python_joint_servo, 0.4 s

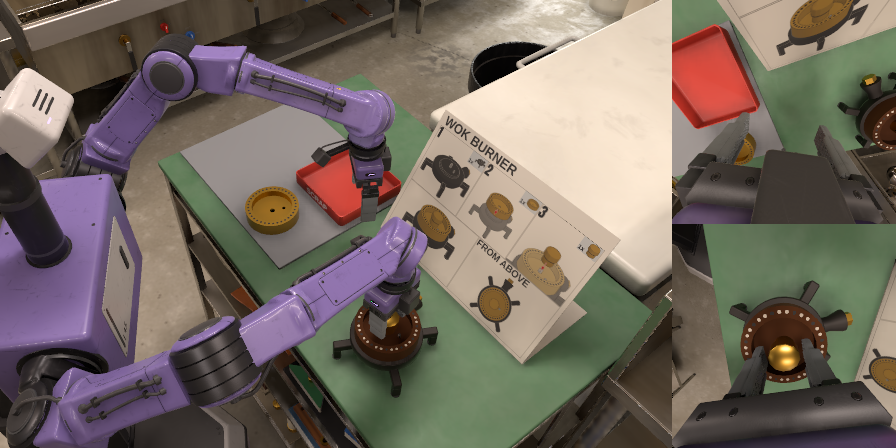R joints 126 9 46 69 -15 -90 115, 586 -79 106, 0 0 -100, 76 65 0, 50. L joints 144 3 18 73 12 -88 42, 581 170 166, 0 0 -100, 0 -100 0, 94. Torso joints 686. Base. Camera 408 -650 1056, 9 64 -76, 99 -14 0
right.servo_j([2.203, 0.157, 0.804, 1.197, -0.261, -1.573, 1.999])
right.gripper.move(0.050)
left.servo_j([2.515, 0.061, 0.305, 1.266, 0.214, -1.534, 0.733])
left.gripper.move(0.094)
torso.move(0.686)
base.move(0.000, 0.000, 0.000)

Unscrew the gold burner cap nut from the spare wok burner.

right.servo_j([2.288, 0.057, 0.618, 1.197, -0.082, -1.486, 2.740])
left.servo_j([2.514, 0.060, 0.305, 1.267, 0.214, -1.532, 0.732])
